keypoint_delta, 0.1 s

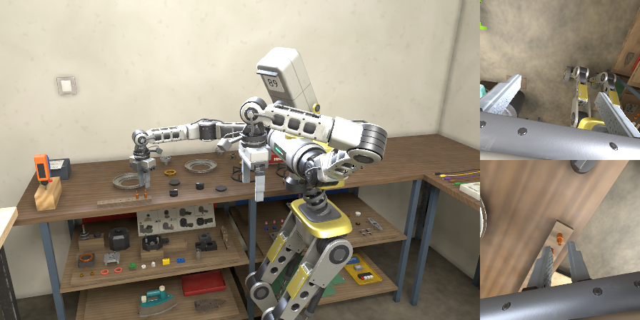R -408 707 1576, 0 100 0, 84 0 -55, 22. L 36 445 975, 0 100 0, -26 0 96, 110. Base. Camera 789, 0 35 94, 100 -1 0

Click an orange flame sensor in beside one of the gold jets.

R500508500500499500500499500 L500500500 B500500500
